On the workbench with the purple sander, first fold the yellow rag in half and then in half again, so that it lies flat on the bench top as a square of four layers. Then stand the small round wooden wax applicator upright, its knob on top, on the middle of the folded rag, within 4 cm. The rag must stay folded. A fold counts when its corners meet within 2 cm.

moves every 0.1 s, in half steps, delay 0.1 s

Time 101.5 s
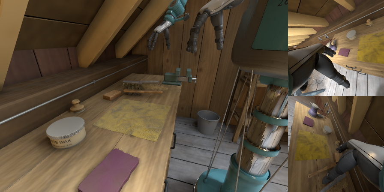C524 R523511442500600500411500455096t515488623i521606624m504606625e579407484 L545505348500600500589500545096t515512623i521394624m504394625e595457291

hold
R500504500 L500504500e501514502
R500514500e503518505 L500514500e504542502
R500526500e506534508 L500528500e505566504
R500540500e506548508 L500540500e506578506
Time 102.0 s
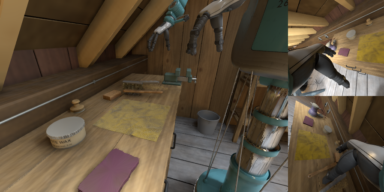C524 R523514442500600500411500455096t515488623i521606624m504606625e579411485 L545509348500600500589500545096t515512623i521394624m504394625e596464291

R500550500e502558511 L500548500e506586506
R500552500e502560511 L500552500e506584508
R500546500e502552506 L498546501e504574507
R500540500e502546503 L498542501e502566506
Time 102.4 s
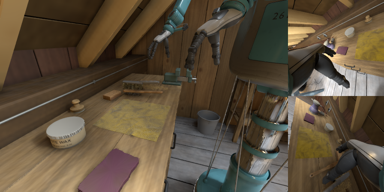C524 R523525442500600500411500455096t515488623i521606624m504606625e580423487 L545519348500600500589500545096t515512623i521394624m504394625e597482293

R500540500e502544503 L500540500e502562506
R499538498e501542502 L502540499e501560504
R500540500e503542501 L500538500e501560504
R500540500e503542501 L500540500e500562507
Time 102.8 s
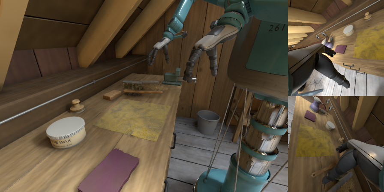C524 R523533442500600500411500455096t515488623i521606624m504606625e580433488 L545528348500600500589500545096t515512623i521394624m504394625e597495294

R500542500e502544503 L500542500e503564508
R500538500e502542503 L500540500e503562508
R500536500e503538501 L500536500e500558507
R500538500e504542502 L500538500e500564510
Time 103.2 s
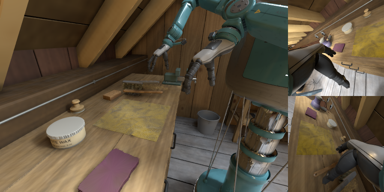C524 R523542442500600500411500455096t515488623i521606624m504606625e581442488 L545536347500600500589500545096t515512623i521394624m504394625e598508295

R500538500e506544501 L500540500e502570513
R500532500e508534497 L500532500e501568516
R501520502e508522497 L500518500e502554518
Re506510501 L501506502e503530515
